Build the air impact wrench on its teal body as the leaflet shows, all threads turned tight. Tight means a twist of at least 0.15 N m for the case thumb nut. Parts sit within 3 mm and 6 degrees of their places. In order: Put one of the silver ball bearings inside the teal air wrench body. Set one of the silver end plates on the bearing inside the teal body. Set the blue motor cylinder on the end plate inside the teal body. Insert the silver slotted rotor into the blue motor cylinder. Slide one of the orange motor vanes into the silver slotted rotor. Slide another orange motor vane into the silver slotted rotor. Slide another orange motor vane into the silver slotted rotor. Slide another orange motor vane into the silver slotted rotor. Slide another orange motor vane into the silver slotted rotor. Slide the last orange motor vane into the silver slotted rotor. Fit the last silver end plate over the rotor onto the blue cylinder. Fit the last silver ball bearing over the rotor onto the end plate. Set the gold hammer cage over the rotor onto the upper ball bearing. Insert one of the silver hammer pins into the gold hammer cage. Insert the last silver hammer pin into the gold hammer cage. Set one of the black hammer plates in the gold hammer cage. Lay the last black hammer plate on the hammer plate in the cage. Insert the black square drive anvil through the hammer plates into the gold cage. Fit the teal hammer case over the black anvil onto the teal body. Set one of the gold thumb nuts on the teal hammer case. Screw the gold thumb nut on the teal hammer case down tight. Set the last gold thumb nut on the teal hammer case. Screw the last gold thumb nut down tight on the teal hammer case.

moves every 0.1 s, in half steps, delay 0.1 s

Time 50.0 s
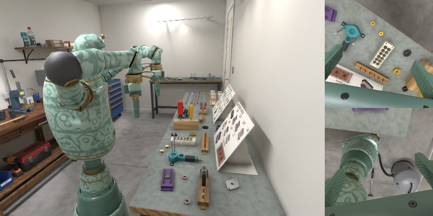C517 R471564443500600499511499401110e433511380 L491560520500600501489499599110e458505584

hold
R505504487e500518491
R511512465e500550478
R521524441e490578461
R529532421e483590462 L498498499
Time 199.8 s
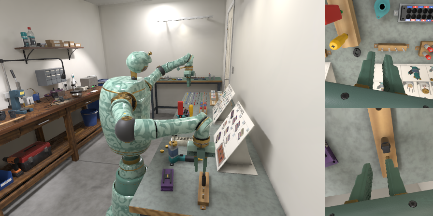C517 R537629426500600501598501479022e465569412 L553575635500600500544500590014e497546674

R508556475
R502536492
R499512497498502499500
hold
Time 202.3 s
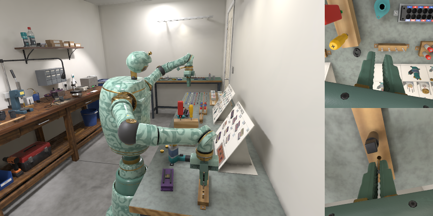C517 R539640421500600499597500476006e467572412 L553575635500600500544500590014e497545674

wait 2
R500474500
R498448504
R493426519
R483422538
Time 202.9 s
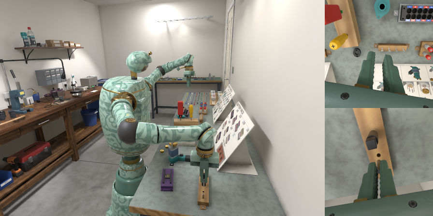C517 R539634422500600499597500476006e467571412 L553575635500600500544500590014e497545674

R473436562502502501500
R464454583
R459464594501502503500
R458466595501504503500
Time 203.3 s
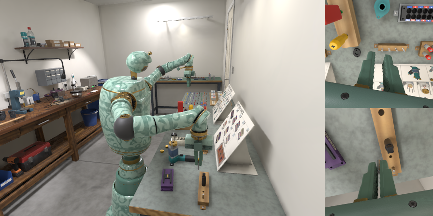C517 R534621434501600499597499475006e464567411 L553575635500600500544500590014e497545674

R457468597
R457470597502502501500
R457468597502502501500e521472506
R457466597502502501500
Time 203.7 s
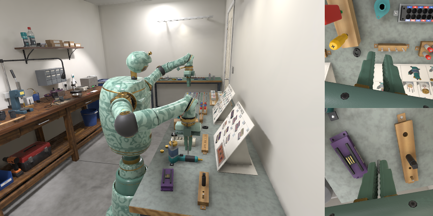C517 R525614454500600499596500473006e466564412 L553575636500600500544500590014e497545674

R457468597502504501500
R457470597
R459476598502502501500
R459488594502502501500
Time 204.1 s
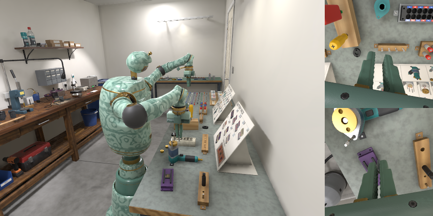C517 R517607474500600499596499471006e474557415 L553575636500600500544500590014e497546674

R469520570502502501500
R482552540502502501500
R491564518502502501500
R495556506
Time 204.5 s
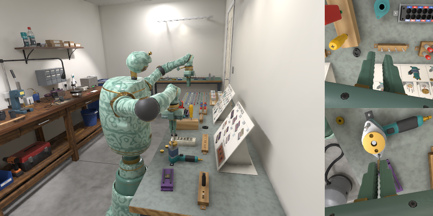C517 R510611489500600499595500470006e484555421 L553575636500600500544500590014e497546674

R497532501500502500500
R497512501
hold
hold
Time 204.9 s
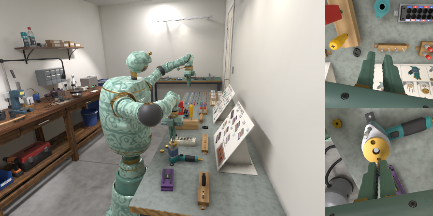C517 R510619490499600499595500469006e486559421 L553575636500600500544500590014e497546674

R501506498
R499514497
R498518499
R498516499
